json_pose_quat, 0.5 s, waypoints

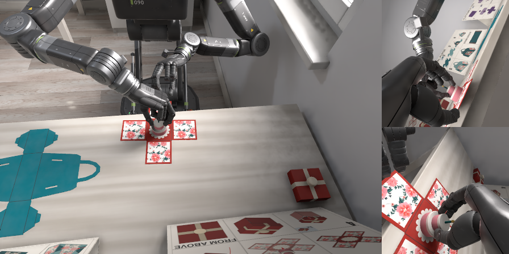R 560 29 44, 31 9 -95, -3 100 8, 25, tips 15 26 125, 23 64 125, 6 67 125, -10 43 56, -22 42 51. L 423 46 33, 84 -10 -53, -36 62 -69, 52, tips 15 -13 124, 24 -81 125, 6 -80 125, -10 -40 66, -22 -39 60. Base. Camera 979 68 638, -55 8 -83, 7 100 6
{"right": {"position": [0.560, 0.029, 0.044], "rotation": [0.158, -0.007, 0.986, 0.044], "gripper": 0.025, "thumb": [0.015, 0.026, 0.125], "index": [0.023, 0.064, 0.125], "middle": [0.006, 0.067, 0.125], "ring": [-0.010, 0.043, 0.056], "little": [-0.022, 0.042, 0.051]}, "left": {"position": [0.423, 0.046, 0.033], "rotation": [0.414, -0.357, 0.799, -0.250], "gripper": 0.052, "thumb": [0.015, -0.013, 0.124], "index": [0.024, -0.081, 0.125], "middle": [0.006, -0.080, 0.125], "ring": [-0.010, -0.040, 0.066], "little": [-0.022, -0.039, 0.060]}, "base": [0.000, 0.000, 0.000]}

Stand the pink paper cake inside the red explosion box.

{"right": {"position": [0.561, 0.029, 0.043], "rotation": [0.162, -0.007, 0.986, 0.043], "gripper": 0.032, "thumb": [0.015, 0.022, 0.124], "index": [0.024, 0.068, 0.126], "middle": [0.006, 0.071, 0.125], "little": [-0.021, 0.041, 0.052]}, "left": {"position": [0.423, 0.046, 0.032], "rotation": [0.413, -0.358, 0.800, -0.249], "thumb": [0.015, -0.013, 0.125], "index": [0.024, -0.080, 0.124], "middle": [0.006, -0.081, 0.126], "little": [-0.021, -0.039, 0.060]}}
